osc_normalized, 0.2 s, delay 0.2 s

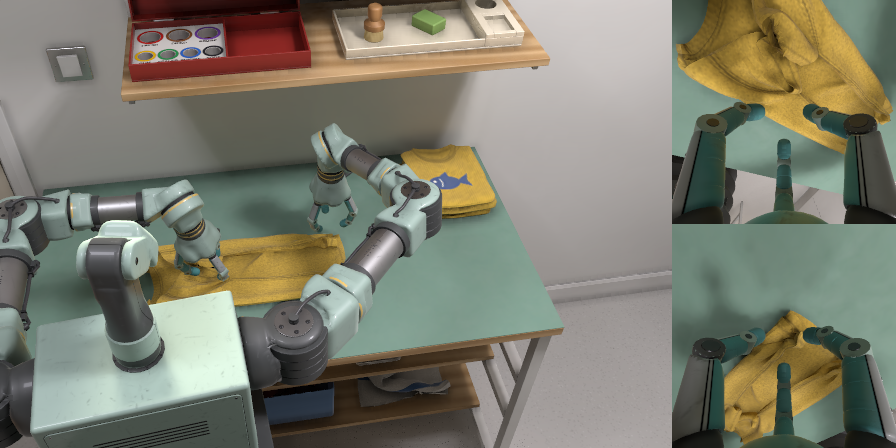R 569 -405 860, 10 0 -100, -99 -3 -10, 50, tips 0 -33 147, 29 16 147, -29 16 147. L 462 -115 889, 18 -16 -97, 85 -47 24, 50, tips 0 33 146, 29 -16 146, -28 -16 146. Base. Camera -563 -117 1993, 69 -19 -70, -25 -97 1

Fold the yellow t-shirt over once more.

[0.003, -0.003, -0.024, -0.005, 0.029, 0.025, 0.29, 0.000, 0.000, 0.000, 0.000, 0.000, 0.000, 0.000, 0.000, 0.000, -0.017, -0.003, -0.004, -0.026, 0.044, 0.176, 0.30, 0.000, 0.000, 0.000, 0.000, 0.000, 0.000, 0.000, 0.000, 0.000, 0.000, 0.000, 0.000]
